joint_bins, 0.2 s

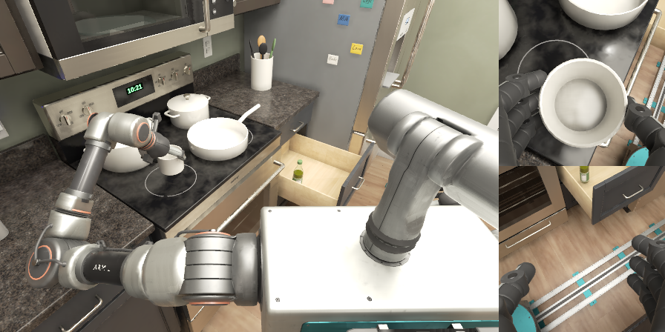R joints -10 121 -17 131 -133 10 -31, 458 -380 983, 64 29 -71, 42 -91 0, 99, tips 0 -59 145, 23 58 147, 0 57 146, -23 57 147. L joints 25 67 6 108 -106 88 -86, 551 455 1108, 61 -14 -78, -23 -97 -1, 75, tips 0 48 145, 23 -43 146, 0 -45 147, -23 -40 146. Torso joints 703. Base. Camera -203 200 1657, 78 -1 -62, -1 -100 0

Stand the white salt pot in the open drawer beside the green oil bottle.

126 128 129 127 128 127 128 201 128 128 128 128 128 128 128 128 128 128 128 128 130 127 126 127 127 128 128 122 128 128 128 128 128 128 128 128 128 128 128 128 128 130 126 128
